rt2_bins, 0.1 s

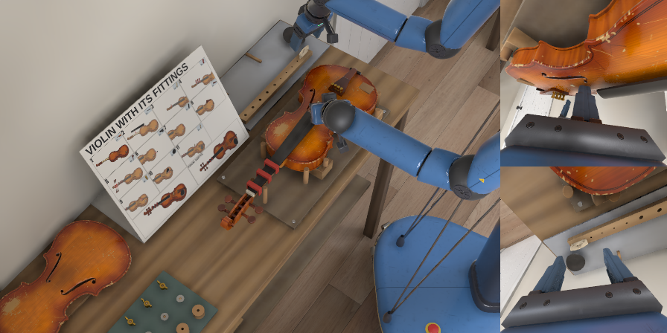R 489 -457 943, 18 -22 -96, 77 64 0, 71. L 455 -193 956, 11 -71 -70, 99 15 0, 0. Base. Camera 614 979 2378, 2 -57 -82, -100 0 -2

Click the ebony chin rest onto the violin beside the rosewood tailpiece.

0 133 111 125 125 126 123 61 128 128 128 128 128 128 255 128 128 128
